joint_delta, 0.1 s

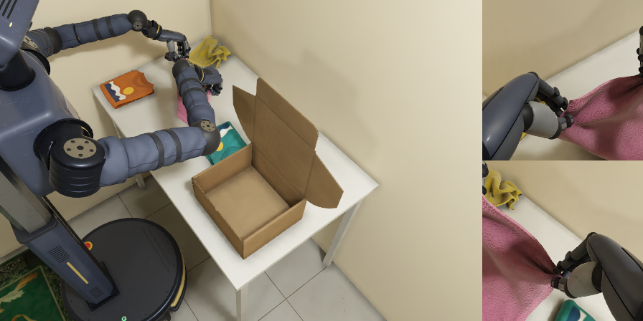R joints 66 2 -87 75 28 -66 77, 595 128 922, 7 12 -99, 99 14 8, 3, tips 16 33 126, 21 51 126, 3 50 127, -12 47 121, -28 49 110. L joints 29 54 -31 94 64 -49 19, 592 304 945, 7 -32 -94, -99 10 -11, 2, tips 17 -36 124, 21 -54 126, 4 -52 125, -13 -48 122, -28 -49 110. Torso joints 766. Base. Camera 79 -804 1933, 34 48 -81, 81 -58 0

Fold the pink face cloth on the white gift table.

R515523511545502482506497t500518495i499492497m501494497r500500500l500501500 L516507502523485478519498t499490497i499506497m500502499r500500500l500500500 T501 B500500500
